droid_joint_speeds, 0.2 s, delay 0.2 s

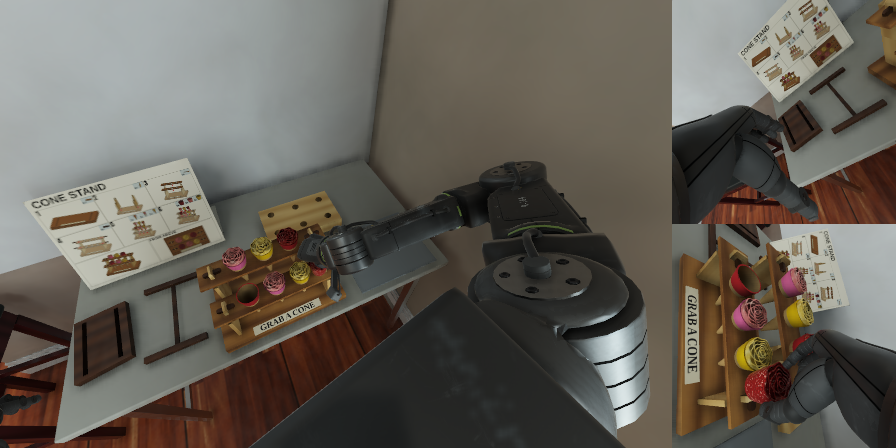R joints 50 62 -87 134 15 -66 47, 403 -187 220, 15 -27 -95, 84 54 -2, 30, tips 13 10 105, 12 68 105, 5 37 58, -8 35 51, -18 34 47. L joints -32 56 19 134 40 -65 30, 377 349 262, 0 0 -100, -100 0 0, 81, tips 13 10 103, 18 -89 104, 3 -89 105, -11 -90 102, -24 -88 86. Torso joints 930. Base. Head -34 52. Camera 114 -43 773, 51 -35 -78, -57 -82 0

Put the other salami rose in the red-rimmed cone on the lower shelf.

[0.26, -0.69, 0.02, -0.35, 0.30, -0.13, -0.27, 0.82, 0.000, 0.000, 0.000, -0.002, -0.006, 0.001, 0.000, 0.000, 0.000, 0.000, 0.000, 0.000, 0.000, 0.000, 0.000, 0.00, 0.00, 0.01, 0.01, 0.01, -0.01, 0.00, 0.00, 0.000, 0.000, 0.000, 0.000, 0.000, 0.000, 0.000, 0.000, 0.000, 0.000, 0.000, 0.000, 0.000, 0.000, 0.000, -0.003, 0.000, 0.000, 0.00, 0.00, 0.00]
